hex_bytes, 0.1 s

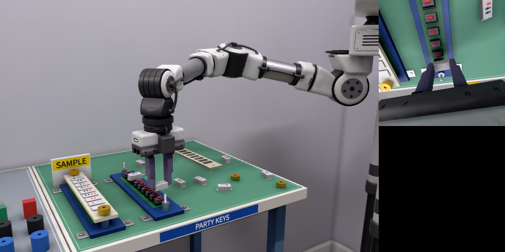R -70 304 768, 0 100 0, 82 0 58, 32. Base. Camera 1186, 0 22 98, 100 1 0

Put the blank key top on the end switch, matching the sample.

7F27EC82B7F57FD82BC70800800800
